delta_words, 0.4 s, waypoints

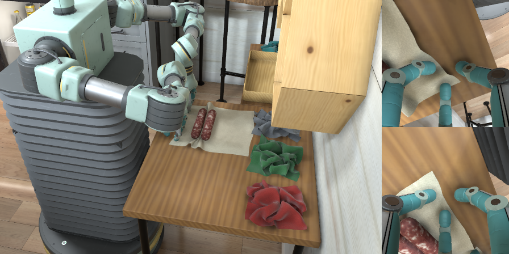R -57 832 1025, 0 100 0, -31 0 95, 31, tips 0 -23 146, 21 11 146, -20 11 146. L -22 831 1194, 0 100 0, -98 0 21, 32, tips 0 25 147, 21 -12 146, -21 -12 146. Base. Camera 846, 0 62 79, 100 0 0

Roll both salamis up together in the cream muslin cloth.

R down 2 tipaway 0 close 28t500514494i481490490m518490490 L down 1 near 1 tipaway 0 close 21t500493497i492505497m508505497 B500500500
